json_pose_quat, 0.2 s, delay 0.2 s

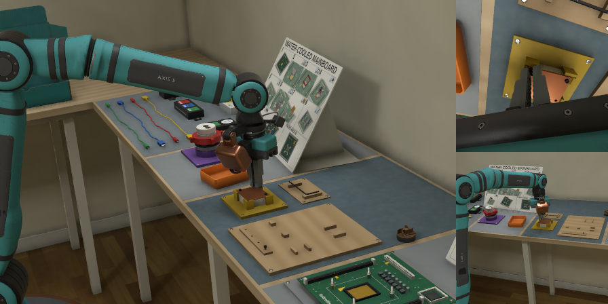R 572 438 36, 0 0 -100, 100 -3 0, 5. Camera 1596 -920 763, -59 73 -35, 79 60 -8
{"arm": {"position": [0.572, 0.438, 0.036], "rotation": [0.002, 0.719, 0.695, 0.001], "gripper": 0.005}}

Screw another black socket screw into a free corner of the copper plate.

{"arm": {"position": [0.572, 0.437, 0.036], "rotation": [0.002, 0.840, 0.543, 0.000], "gripper": 0.020}}
